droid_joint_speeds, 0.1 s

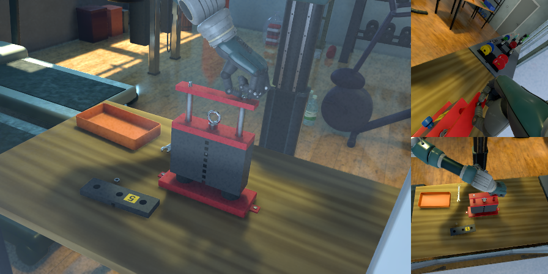R joints 86 34 -103 95 -64 51 122, 480 17 1077, 1 0 -100, -25 97 0, 2, tips 17 35 106, 18 59 108, 7 44 74, -10 40 66, -22 39 59. Torso joints 881. Base. Camera 1184 241 1395, -80 -35 -49, -44 90 7

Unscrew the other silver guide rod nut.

[-0.15, -0.57, 0.23, -0.86, 0.38, 1.46, -1.97, 1.00, -0.001, 0.014, -0.004, 0.000, -0.013, -0.007, 0.000, 0.000, 0.000, 0.000, 0.000, 0.000, 0.000, 0.000, 0.000, 0.000, 0.000, 0.000, 0.00]
